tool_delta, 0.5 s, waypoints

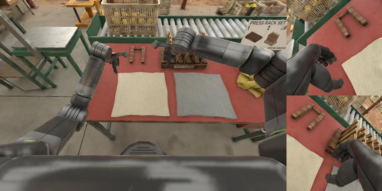R 135 440 495, 0 100 0, -1 0 100, 47, tips 15 17 125, 21 78 126, 4 79 126, -12 79 122, -27 81 109. L -170 505 519, 0 100 -1, 1 -1 -100, 48, tips 15 -15 124, 21 -79 125, 4 -78 125, -12 -79 122, -27 -81 110. Base. Head 0 57. Camera 1415, 0 85 53, 100 0 0

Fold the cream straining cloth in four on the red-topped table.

R500546644500500499502t500498500i500501500m500500500r500500500l500500500 L504483579501500499500t500500500i500500500m500500500r500500500l500500500 B500500500 E501500
